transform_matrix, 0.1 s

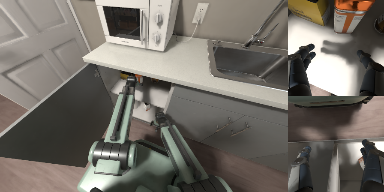R 403 35 370, 11 -4 -99, 0 100 -4, 126, tips 0 -75 146, 12 74 147, -12 74 147. L 625 360 581, 56 20 -80, 36 -93 2, 109, tips 0 64 146, 12 -62 147, -12 -62 147. Camera 31 29 1237, 59 24 -77, 38 -93 0
right matrix: -0.994 -0.004 0.107 0.403 -0.009 0.999 -0.041 0.035 -0.106 -0.041 -0.993 0.370; gripper: 0.126; thumb: 0.000 -0.075 0.146; index: 0.012 0.074 0.147; middle: -0.012 0.074 0.147
left matrix: 0.742 0.362 0.565 0.625 0.300 -0.932 0.203 0.360 0.600 0.019 -0.800 0.581; gripper: 0.109; thumb: 0.000 0.064 0.146; index: 0.012 -0.062 0.147; middle: -0.012 -0.062 0.147

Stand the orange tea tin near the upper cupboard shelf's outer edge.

left matrix: 0.701 0.389 0.597 0.652 0.304 -0.921 0.243 0.355 0.645 0.011 -0.764 0.583; gripper: 0.110; thumb: 0.000 0.065 0.146; index: 0.012 -0.063 0.147; middle: -0.012 -0.063 0.147
